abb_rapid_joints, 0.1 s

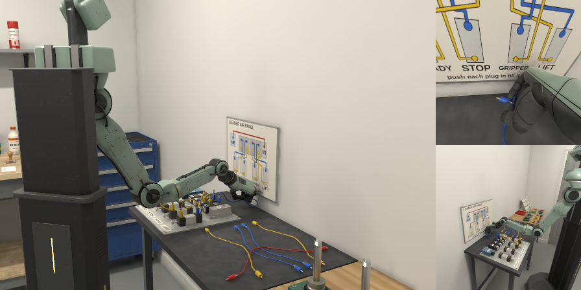R joints 39 23 82 0 -59 43, 654 -416 27, 47 15 -87, 31 -95 0, 0, tips 23 42 128, 25 69 130, 8 53 80, -14 49 71. Torso joints 668. Base. Camera -1187 -768 651, 95 24 -19, 25 -97 0
MoveAbsJ [39.2,23.2,81.6,-0.1,-58.8,43.0], vmax, fine, tool0;
g_MoveTo 0.0;
Set_thumb [23.2,41.7,128.0];
Set_index [24.5,68.6,129.7];
Set_middle [7.9,52.7,79.7];
Set_ring [-13.6,49.2,71.1];
Set_torso [668.3];
Set_base [0.0,0.0,0.0];

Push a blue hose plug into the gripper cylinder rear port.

MoveAbsJ [39.3,23.3,82.3,0.1,-59.6,42.8], vmax, fine, tool0;
g_MoveTo 0.6;
Set_thumb [23.4,47.7,125.8];
Set_index [25.6,63.5,127.4];
Set_middle [7.9,52.7,76.7];
Set_ring [-13.6,50.2,68.1];
